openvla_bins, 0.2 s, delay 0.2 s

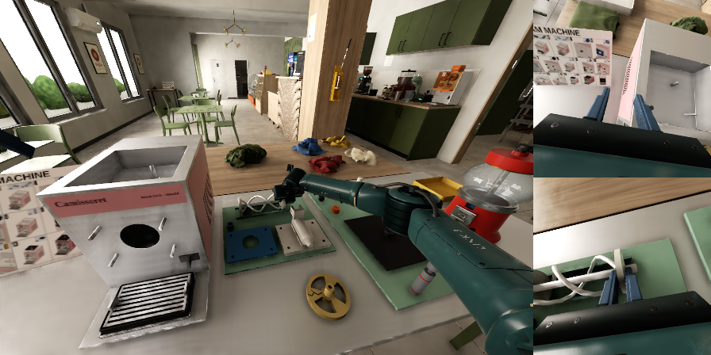R 70 93 770, -13 41 90, 97 -12 19, 13. L -471 -49 321, -13 35 93, 98 -10 18, 43. Base. Camera 531, 0 -86 -50

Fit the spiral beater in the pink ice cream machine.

128 124 126 128 128 128 1 128 128 128 128 128 128 100 128 128 128
